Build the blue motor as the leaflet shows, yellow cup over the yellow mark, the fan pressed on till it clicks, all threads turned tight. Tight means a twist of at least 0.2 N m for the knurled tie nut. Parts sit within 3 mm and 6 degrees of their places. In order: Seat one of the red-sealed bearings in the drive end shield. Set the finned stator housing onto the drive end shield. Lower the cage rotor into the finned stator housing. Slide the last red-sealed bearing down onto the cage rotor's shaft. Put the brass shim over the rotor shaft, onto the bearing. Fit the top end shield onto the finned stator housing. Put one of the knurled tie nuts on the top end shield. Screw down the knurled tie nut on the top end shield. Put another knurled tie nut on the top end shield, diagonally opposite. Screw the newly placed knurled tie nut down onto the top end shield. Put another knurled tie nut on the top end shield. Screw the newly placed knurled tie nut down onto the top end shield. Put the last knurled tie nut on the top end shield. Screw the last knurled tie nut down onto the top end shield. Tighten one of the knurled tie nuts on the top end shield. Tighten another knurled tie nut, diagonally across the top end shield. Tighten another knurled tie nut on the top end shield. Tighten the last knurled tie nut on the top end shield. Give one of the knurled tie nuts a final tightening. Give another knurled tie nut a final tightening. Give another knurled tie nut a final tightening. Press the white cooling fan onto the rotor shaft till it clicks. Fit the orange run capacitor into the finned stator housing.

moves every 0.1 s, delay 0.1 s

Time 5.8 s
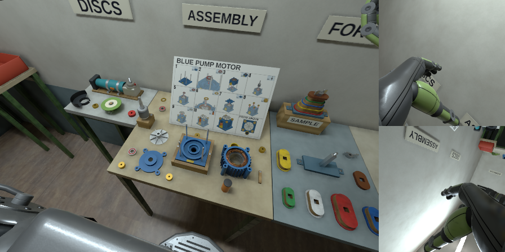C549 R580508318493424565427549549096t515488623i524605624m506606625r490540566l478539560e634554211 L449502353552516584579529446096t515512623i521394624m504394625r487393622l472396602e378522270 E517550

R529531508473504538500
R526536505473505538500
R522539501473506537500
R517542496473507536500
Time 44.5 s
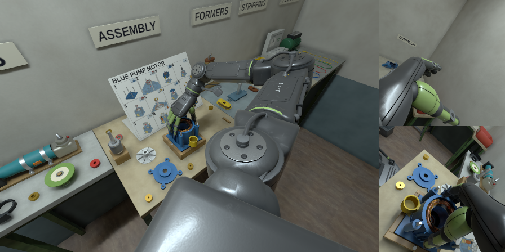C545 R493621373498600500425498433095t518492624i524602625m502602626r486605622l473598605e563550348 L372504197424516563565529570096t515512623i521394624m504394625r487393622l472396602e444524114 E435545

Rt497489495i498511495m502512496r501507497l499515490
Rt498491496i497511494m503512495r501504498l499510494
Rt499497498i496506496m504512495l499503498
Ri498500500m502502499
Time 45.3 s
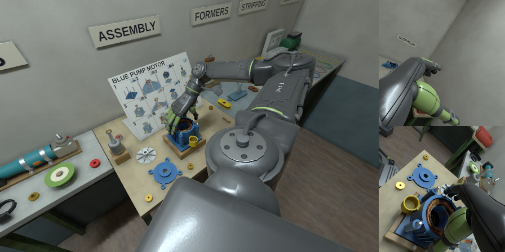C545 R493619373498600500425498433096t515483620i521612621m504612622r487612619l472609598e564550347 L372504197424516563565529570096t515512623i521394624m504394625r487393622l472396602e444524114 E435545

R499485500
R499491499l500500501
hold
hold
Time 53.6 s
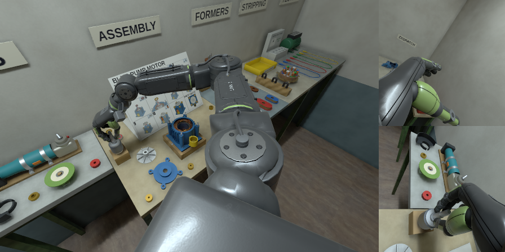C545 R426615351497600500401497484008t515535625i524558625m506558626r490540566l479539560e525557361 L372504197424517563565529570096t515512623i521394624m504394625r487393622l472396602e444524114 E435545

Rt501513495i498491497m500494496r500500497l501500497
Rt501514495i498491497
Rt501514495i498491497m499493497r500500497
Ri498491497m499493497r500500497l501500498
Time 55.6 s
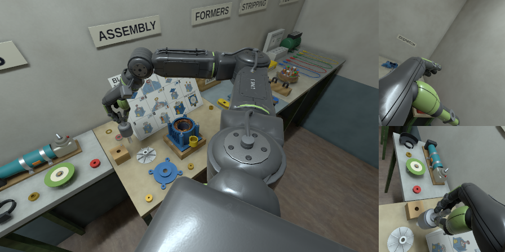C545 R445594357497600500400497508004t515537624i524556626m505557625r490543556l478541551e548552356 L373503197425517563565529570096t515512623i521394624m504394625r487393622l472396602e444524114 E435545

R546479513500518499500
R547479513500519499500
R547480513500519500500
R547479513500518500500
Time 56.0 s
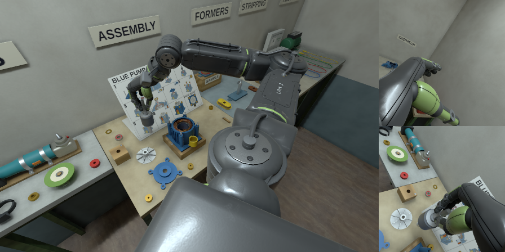C545 R465586364497600500407497536004t515537624i524556626m505557625r490543556l478541551e566550346 L372503197424517563565529570096t515512623i521394624m504394625r487393622l472396602e444524114 E435545

R547479513500518499500e530503476
R543484512500517499500e527505476
R538491511501515500500e523503477
R530498509500512499500e518502481
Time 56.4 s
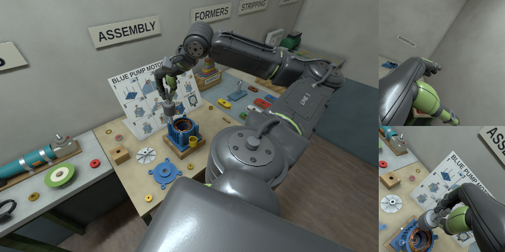C545 R482581369497600501418497557004t515537624i524556626m505557625r490543556l478541551e575551338 L372504197424516563565530570096t515512623i521394624m504394625r487393622l472396602e444524114 E435545

R521505505500509499500e513501486
R512509503500505499500e508500491
R504509501500502500500e505500495
R500506500e502500498
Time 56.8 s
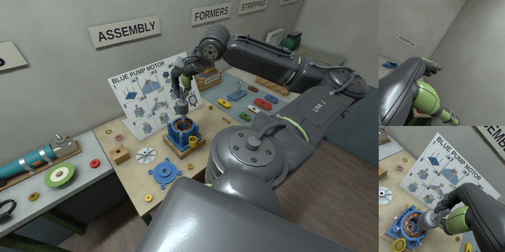C545 R492583373498600501427498568004t515537624i524556626m505557625r490543556l478541551e581552331 L372504197424516563565529570096t515512623i521394624m504394625r487393622l472396602e444524114 E435545

Re501501499
hold
hold
hold
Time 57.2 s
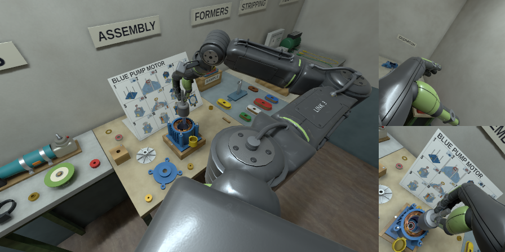C545 R493585373497600501427497568004t515537624i524556626m505557625r490543556l478541551e582552330 L372503197424516563565529570096t515512623i521394624m504394625r487393622l472396602e444524114 E435545

R499497499
hold
R498498499
hold
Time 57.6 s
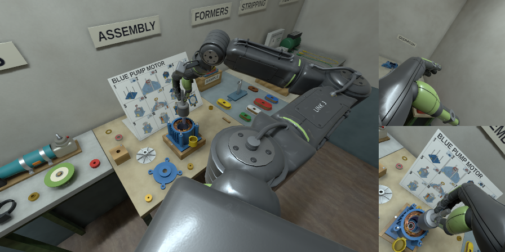C545 R492585373497600501427497568004t515537624i524556626m505557625r490543556l478541551e582552330 L372503197424516563565530570096t515512623i521394624m504394625r487393622l472396602e444524114 E435545

R498497499
hold
hold
R500499498501500501500
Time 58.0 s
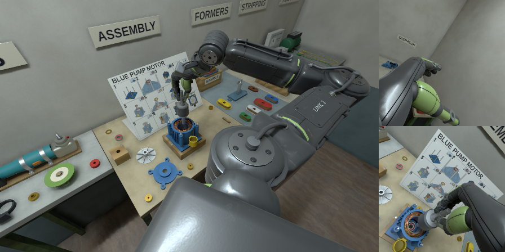C545 R492586373497600501427497568004t515537624i524556626m505557625r490543556l478541551e581552331 L372503197424516563565530570096t515512623i521394624m504394625r487393622l472396602e444524114 E435545

R500502497501500502500
R500509496501500502500
R500515497501500502500t502518493i498488495
R500518498
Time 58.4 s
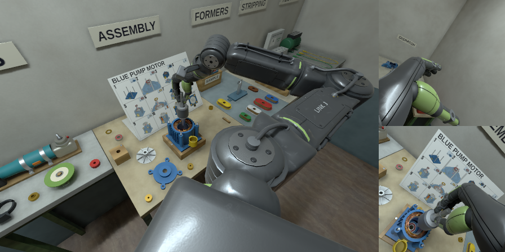C545 R492588373495600502427495568004t515537624i524556626m505557625r490543556l478541551e583552329 L372503197424516563565529570096t515512623i521394624m504394625r487393622l472396602e444524114 E435545

R500518499
R499515499
R499509499
R499502498
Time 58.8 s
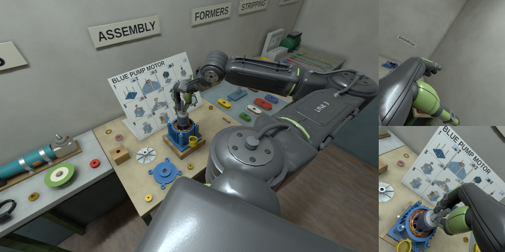C545 R492597372494600502427494568004t514537624i525555625m505557625r490543556l478541551e584552327 L372503197424516563565530570096t515512623i521394624m504394625r487393622l472396602e444524114 E435545

hold
hold
hold
hold
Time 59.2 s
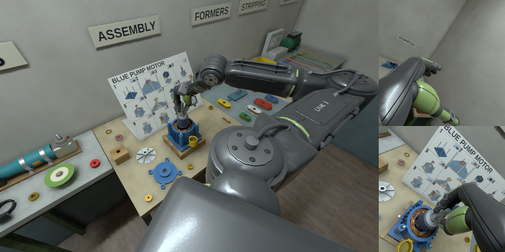C545 R492598372494600502427494568004t514537624i525555625m505557625r490543556l478541551e584552327 L372503197424516563565529570096t515512623i521394624m504394625r487393622l472396602e444524114 E435545

R499499500501500500500
R499501500e500503499
R500504499501500500500e500504499
R500506499
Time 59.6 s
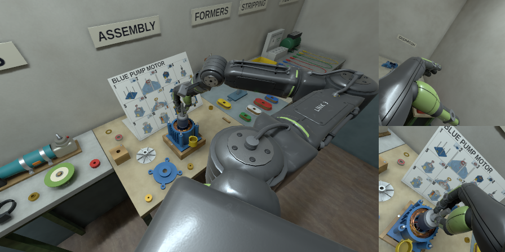C545 R492599373494600503427494568004t514537624i525555625m505557625r490543556l478541551e584552327 L372503197424516563565530570096t515512623i521394624m504394625r487393622l472396602e444524114 E435545

R499506499
R499506499
R499507499
R500507499
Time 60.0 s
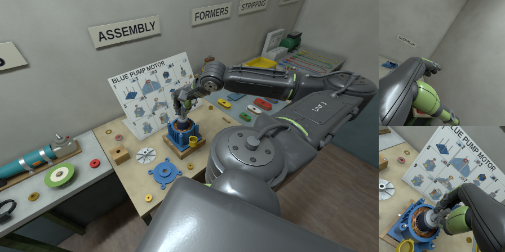C545 R492603373494600503427493568004t514537624i525555625m505557625r490543556l478541551e584553327 L372504197424516563565530570096t515512623i521394624m504394625r487393622l472396602e444524114 E435545

R500505499
R500502499
R499500499
hold
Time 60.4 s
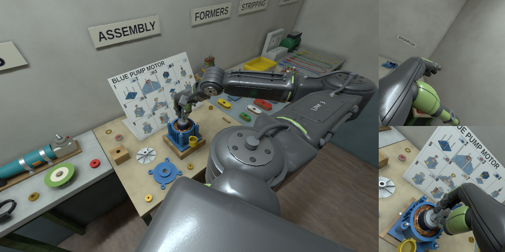C545 R492607373494600504427493568004t514537624i525555625m505557625r490543556l478541551e584553327 L372504197424516563565529570096t515512623i521394624m504394625r487393622l472396602e444524114 E435545

hold
hold
R500500499
R500504499
R500508499
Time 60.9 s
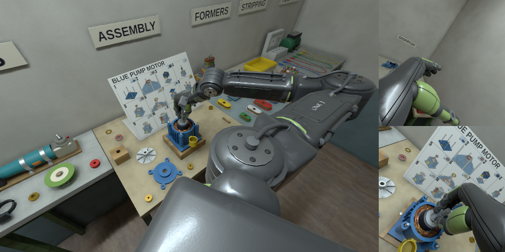C545 R492608373494600503427493568004t514537624i525555625m505557625r490543556l478541551e583553328 L372504197424516563565529570096t515512623i521394624m504394625r487393622l472396602e444524114 E435545

R500511498
R500509499
R500506499e501505499
Re501504499
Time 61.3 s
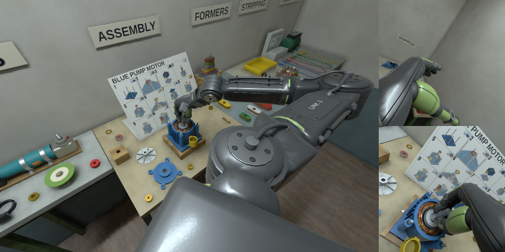C545 R492613373494600503427493568004t514537624i525555625m505557625r490543556l478541551e583553328 L372504197424516563565530570096t515512623i521394624m504394625r487393622l472396602e444524114 E435545

hold
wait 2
R499499499t501509497i498494498m500494497
Rt499500500i500499500m500499500
R500499499t500498500i500502500m500502500
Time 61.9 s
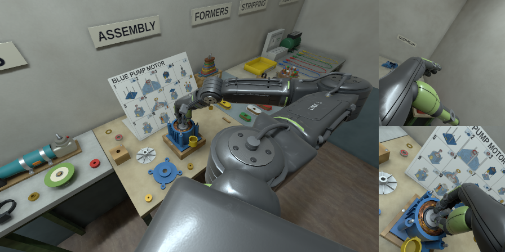C545 R492614373494600504427493568004t514537624i525555625m505557625r490543556l478541551e583554328 L372503197424516563565529570096t515512623i521394624m504394625r487393622l472396602e444524114 E435545

Rt500496500i500504500m500505500
Rt501490500i500512500m500511500r500499502l500499501
Rt501489500i500515499m500513499r500496504l501497503
Ri499511500m501509500r500499505l501498505
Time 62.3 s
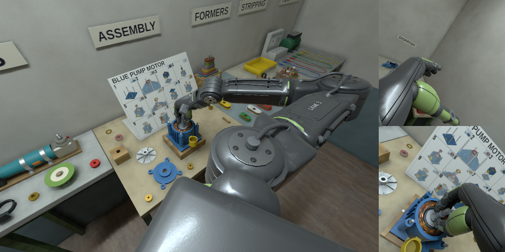C545 R492614373494600504427493568014t514532624i525560626m505562625r490543556l478541551e583554328 L372503197424516563565529570096t515512623i521394624m504394625r487393622l472396602e444524114 E435545

Ri499504500m501502500r500499503
Rt500499500r500500506l500500502
Rl500501503
R499497500r500499505
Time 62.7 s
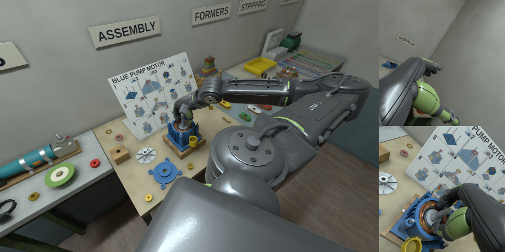C545 R492614373494600504427493568031t515524624i524570625m506570625r490541561l479539556e583554328 L372503197424516563565529570096t515512623i521394624m504394625r487393622l472396602e444524114 E435545

R499493501r500500502l500500503
R499490501
R499489501
R499492500l501500501
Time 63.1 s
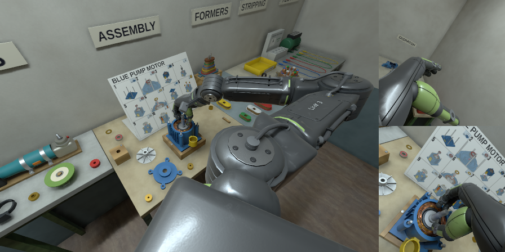C545 R492612373494600504427493568030t515524624i524570625m506569625r490540566l478539559e583554328 L372503197424516563565529570096t515512623i521394624m504394625r487393622l472396602e444524114 E435545

R499496500
hold
hold
hold
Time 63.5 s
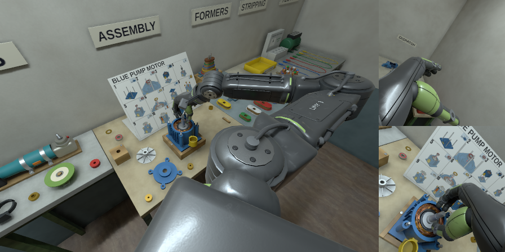C545 R492610373494600504427493568030t515524624i524570625m506569625r490540566l479539560e583553328 L372503197424516563565529570096t515512623i521394624m504394625r487393622l472396602e444524114 E435545

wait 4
R499491501t500492500i500508500m500508500
R497482501501501501500
R488476500504505502500
R475474500508509504500
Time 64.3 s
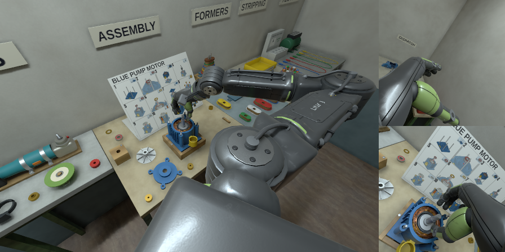C545 R491605373493600505429492569044t515518624i524577625m506576625r490540566l479539560e583553328 L372503197424516563565529570096t515512623i521394624m504394625r487393622l472396602e444524114 E435545

R460482501512514508500e477511527
R449492502515519512500
R442496503513521515500
R438497503509522516500
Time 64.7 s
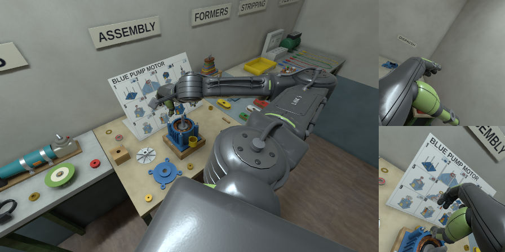C545 R473599374483595525449470581046t515516624i524578625m506577625r490540566l479539560e573556340 L372504197424516563565529570096t515512623i521394624m504394625r487393622l472396602e444524114 E435545

R437498504502522514500
R437498505495522511500
R437498506489522506500
R438497505484521501500e414484511
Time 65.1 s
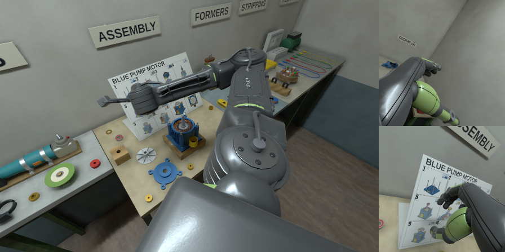C545 R446598376476592530484466593046t515516624i524578625m506577625r490540566l479539560e539552359 L372504197424517563565529570096t515512623i521394624m504394625r487393622l472396602e444524114 E435545

R442498504482520495500e418485501
R448498504483518491500e423488492
R456507503485515491500e430495486
R466520503488512492500
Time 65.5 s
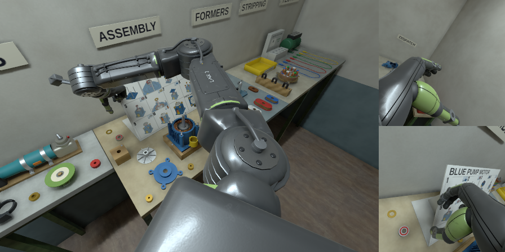C545 R422598378491599510510491599046t515516624i524578625m506577625r490540566l479539560e504546359 L372504197424517563565529570096t515512623i521394624m504394625r487393622l472396602e445524114 E435545

R478537502491508494500
R491551502496504497500
R500558502
R502558501e492526495
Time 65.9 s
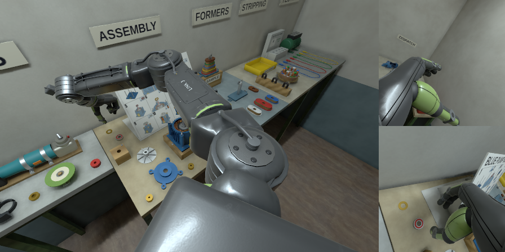C545 R414616378499600499520501598046t515516624i524578625m506577625r490540566l479539560e486551354 L373504197424517563565529570096t515512623i521394624m504394625r487393622l472396602e445524114 E435545

R502549500e490520494
R501533500e493515495
R501519500
R501507500
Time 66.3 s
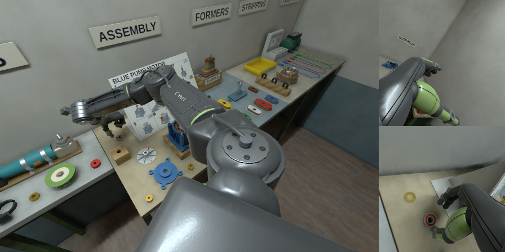C545 R414636378499600499520501598046t515516624i524578625m506577625r490540566l479539560e482561351 L373504197424517563565529570096t515512623i521394624m504394625r487393622l472396602e445524114 E435545

hold
hold
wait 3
R502498500
hold
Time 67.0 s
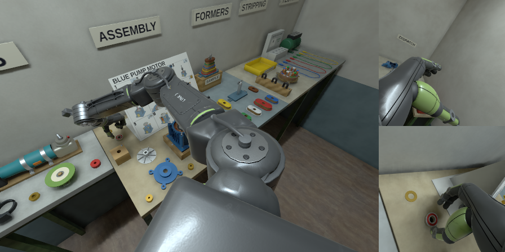C545 R414637378499600500520501598046t515516624i524578625m506577625r490540566l479539560e482562351 L373504197424517563565529570096t515512623i521394624m504394625r487393622l472396602e445524114 E435545

hold
hold
R502503499
R502509498
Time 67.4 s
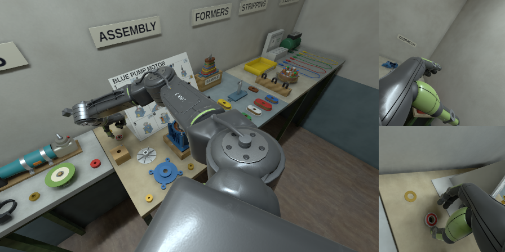C545 R414637378499600500520501598046t515516624i524578625m506577625r490540566l479539560e482562351 L373504197424517563565529570096t515512623i521394624m504394625r487393622l472396602e445524114 E435545

R502516498
R502519498
R502517499
R501512500
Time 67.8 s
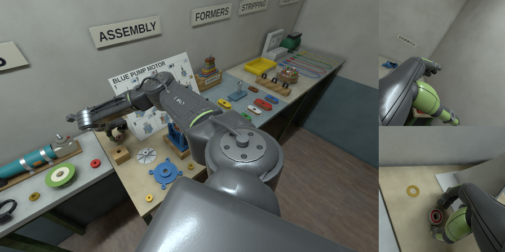C545 R415645377499600500520501598046t515516624i524578625m506577625r490540566l479539560e481566350 L373504197424517563565529570096t515512623i521394624m504394625r487393622l472396602e445524114 E435545

R501505500
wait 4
R501500500
hold
hold
Rt500506500i499495500m500495500
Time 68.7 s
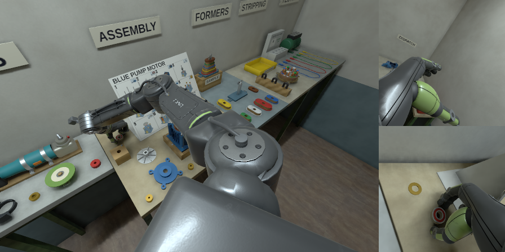C545 R415646378499600500520501598046t515516624i524578625m506577625r490540566l479539560e481567350 L373504197424516563565529570096t515512623i521394624m504394625r487393622l472396602e445524114 E435545

R501501500
Ri500495500m500495500
R502501500t500505500i500495500m500495500
Rt500505500i500495500m500495500
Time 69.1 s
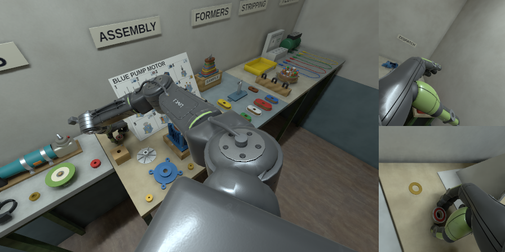C545 R414646378499600499520501598038t515519624i524573625m506572625r490540566l479539560e481567350 L373504197424516563565529570096t515512623i521394624m504394625r487393622l472396602e444524114 E435545

Ri500495500m500495500
Rt500505500i500495500m500495500
Rt500506500i500495500m500495500
Rt500503500i500494500m500495500
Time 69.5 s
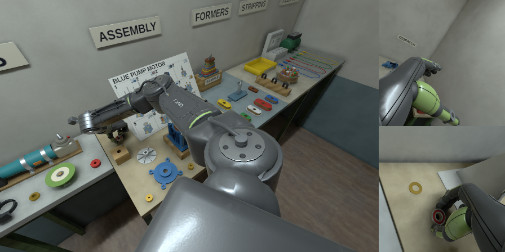C545 R414646377498600499520501598030t515520625i524566626m506566626r490540566l479539560e481567350 L372504197424516563565529570096t515512623i521394624m504394625r487393622l472396602e444524114 E435545

Rt500506499i500498499m500498499
Rt501515496i499495498m500495497r500500498l500500498
Rt502524494i499492497m500492496r500500497
Rt502525493i498491497l501500497
Ri498490497m499490497r500500497l501500497
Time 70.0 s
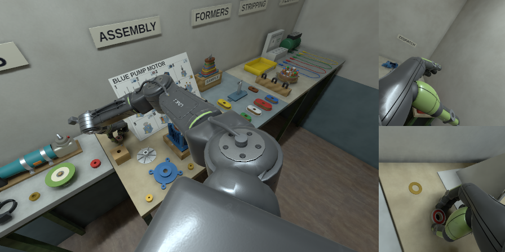C545 R415646377498600499520501598027t515523624i524565625m507565625r490540564l479539558e481567350 L372504197424517563565529570096t515512623i521394624m504394625r487393622l472396602e444524114 E435545

Ri498489497r500500497
Rm499490496r500500497l500500498
Rr500500497l500500498
hold
Rr500501497l500501498
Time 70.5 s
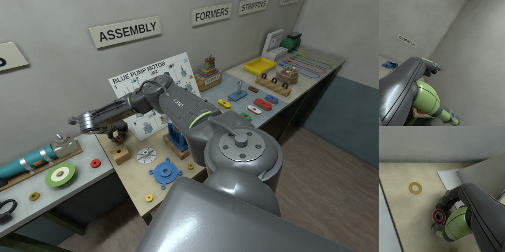C545 R415646377499600499520501598027t515523624i524565625m506564625r490540560l479539555e481567350 L372504197424516563565529570096t515512623i521394624m504394625r487393622l472396602e445524114 E435545

hold
hold
Rr499501498l500501498
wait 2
R501496501t501523494r500502499l500501499
R501489501
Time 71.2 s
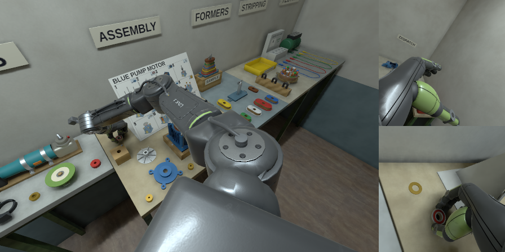C545 R415646377498600499520501598027t515523624i524565625m506564625r490541556l478541551e481567350 L372504197424516563565529570096t515512623i521394624m504394625r487393622l472396602e444524114 E435545

R500474501
R500459501e507478507
R500446500e507472507
R502439500e509471507
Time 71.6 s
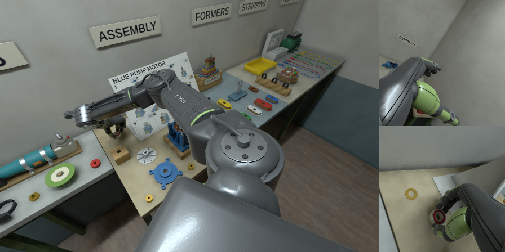C545 R415633378499600500520500598027t515523624i524565625m506565625r490543556l478542550e484559352 L373504197424517563565529570096t515512623i521394624m504394625r487393622l472396602e445524114 E435545

R502437500e510473507
R506442499499498500500e514476506
R518452499500493500500e527480510
R533467498500487500500e545485514
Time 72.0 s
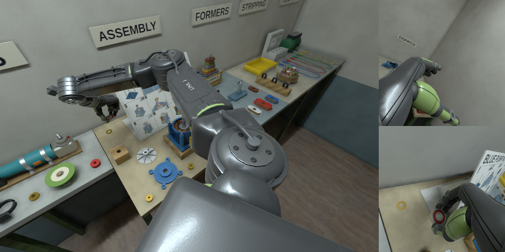C545 R416610377498600499519501598027t514523624i524565625m506565625r490543556l478542550e488550355 L373504197424517563565529570096t515512623i521394624m504394625r487393622l472396602e445524114 E435545

R549483497500481500500e563493515
R559492496500477500500
R563497496500475500500
R563497495499474500500
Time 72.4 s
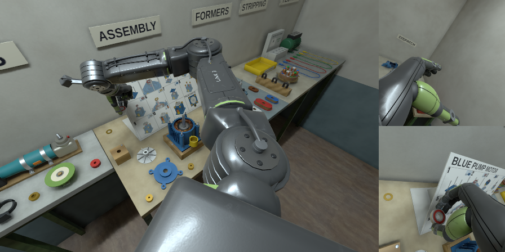C545 R435601377498600500492500600027t514523624i524565625m506565625r490543556l478542550e514546361 L373504197425517564565529570096t515512623i521394624m504394625r487393622l472396602e445524114 E435545

R563498495499474499500
R563498495500474499500
R562498495500475500500
R562498495499475500500e572519453
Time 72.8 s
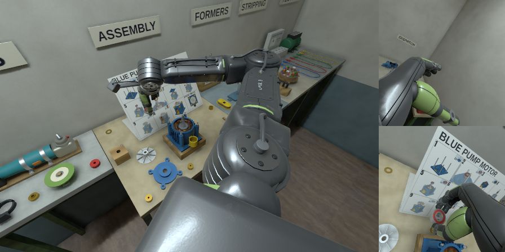C545 R462600375498600501454499589027t514523624i524565625m506565625r490543556l478542550e551553354 L372504197425516563565529570096t515512623i521394624m504394625r487393622l472396602e444524114 E435545

R559499495499476499500e561520450
R552501496500479500500e545516453
R537503498500485500500
R522504499500491499500
